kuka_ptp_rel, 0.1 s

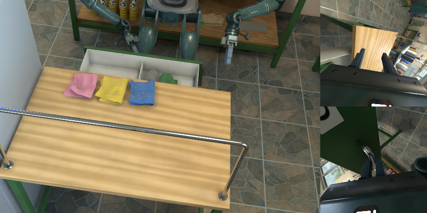R joints 35 64 -111 121 -69 -43 45, 289 -152 696, 70 56 -45, -55 1 -84, 12. L joints 66 74 -67 127 44 -64 -31, 509 300 957, 76 -1 -65, 65 -1 76, 49. Torso joints 334. Base. Camera 1800 25 2210, -61 -1 -79, -11 99 7

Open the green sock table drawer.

R: PTP_REL {A1 0.00, A2 0.06, A3 -0.02, A4 0.08, A5 0.41, A6 0.28, A7 -0.05}
R: GRIP(26.7)
L: PTP_REL {A1 0.02, A2 -0.02, A3 0.01, A4 0.03, A5 0.00, A6 -0.05, A7 0.01}
